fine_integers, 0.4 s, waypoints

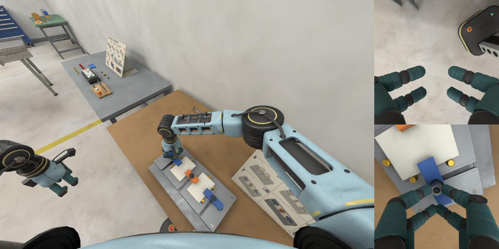R 433 75 82, 0 0 -100, -35 94 0, 11, tips 18 -14 130, 19 14 130, -19 5 127, -19 -6 127. L 273 450 162, 0 1 -100, -58 -82 -1, 29, tips 19 23 109, 19 -23 109, -19 -23 109, -19 23 109. Base. Head 0 50. Camera 130 3 669, 64 0 -76, 0 -100 0
43279,7488,8176,5624,-30900,-62,1107,1848,-1360,12988,1857,1367,13006,-1857,507,12722,-1857,-577,12703,27324,45029,16157,-29888,9482,-27,2908,1863,2266,10864,1857,-2262,10866,-1857,-2293,10891,-1857,2346,10899,0,0,0,-15,8681

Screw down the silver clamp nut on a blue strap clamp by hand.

42876,5689,8176,-10923,-29420,-18,0,1857,-42,12403,1857,-893,11864,-1857,-830,11952,-1857,877,11892,27318,45032,16126,-29879,9478,-21,2954,1864,2341,10855,1857,-2325,10874,-1857,-2274,10896,-1857,2391,10847,13,14,11,-5,8684
